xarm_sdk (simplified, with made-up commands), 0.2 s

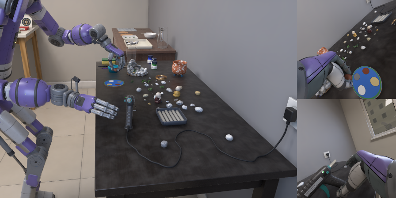R 443 -348 67, 89 -2 -45, 18 -91 38, 84, tips 15 -3 125, 21 96 126, 4 96 125, -12 97 122. L 500 156 78, 0 0 -100, -97 26 0, 17, tips 16 -24 125, 24 -54 126, 6 -58 125, -10 -43 55. Base. Camera 401 -1267 506, 18 90 -39, 98 -18 3
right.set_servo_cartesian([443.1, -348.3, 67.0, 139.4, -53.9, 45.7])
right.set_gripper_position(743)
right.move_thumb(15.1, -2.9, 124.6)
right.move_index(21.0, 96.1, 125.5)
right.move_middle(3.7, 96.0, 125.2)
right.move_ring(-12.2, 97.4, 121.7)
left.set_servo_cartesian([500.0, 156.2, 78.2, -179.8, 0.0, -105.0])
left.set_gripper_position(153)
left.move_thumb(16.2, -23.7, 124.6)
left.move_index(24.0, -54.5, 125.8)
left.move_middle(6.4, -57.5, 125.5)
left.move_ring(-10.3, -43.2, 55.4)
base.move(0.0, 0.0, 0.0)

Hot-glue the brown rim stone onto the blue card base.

right.set_servo_cartesian([443.6, -348.2, 66.6, 139.5, -53.9, 45.8])
right.move_thumb(15.0, -2.8, 124.6)
right.move_index(20.6, 96.2, 125.6)
right.move_middle(3.8, 95.8, 125.2)
right.move_ring(-12.2, 97.3, 121.7)
left.set_servo_cartesian([500.0, 156.2, 78.4, -179.8, 0.0, -105.0])
left.set_gripper_position(16)
left.move_thumb(15.7, -35.7, 122.2)
left.move_index(22.9, -50.3, 124.4)
left.move_middle(5.9, -50.3, 122.3)
left.move_ring(-10.2, -43.2, 55.3)
base.move(0.2, -0.1, 0.0)
